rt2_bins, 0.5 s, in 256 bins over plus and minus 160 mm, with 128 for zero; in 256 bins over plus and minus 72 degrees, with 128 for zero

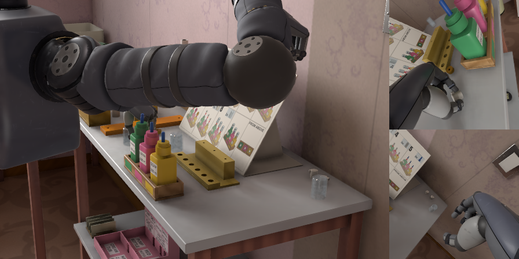R 436 -330 1145, 0 0 -100, 100 -9 0, 20, tips 15 22 125, 15 71 126, 6 44 74, -10 40 66, -22 39 60. L 460 143 849, 2 -4 -100, -26 97 -5, 7, tips 15 -30 124, 16 -60 125, 7 -44 68, -10 -41 60, -21 -41 55. Base. Camera -430 -1013 1413, 65 68 -34, 73 -68 1

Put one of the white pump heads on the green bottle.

0 128 128 128 128 128 128 202 128 128 128 128 128 128 128 128 128 128 128 128 128 128 128 124 126 129 141 81 118 255 128 128 128 128 128 128 128 128 128 128 128 128 128 128 128 128 128 128
